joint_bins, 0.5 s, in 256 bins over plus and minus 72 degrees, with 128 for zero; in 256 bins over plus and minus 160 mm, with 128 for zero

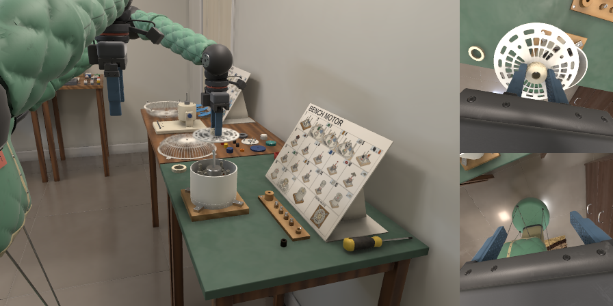R joints 127 54 -87 132 -51 100 -98, 453 -183 369, 0 0 -100, 0 -100 0, 110. L joints 124 36 -115 108 115 -79 69, 714 100 214, 0 0 -100, 8 -100 0, 33. Torso joints 516. Camera 511 -947 540, 21 91 -35, 98 -22 3

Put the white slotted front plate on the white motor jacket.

128 128 128 128 128 128 128 255 128 117 130 127 131 131 138 0 127
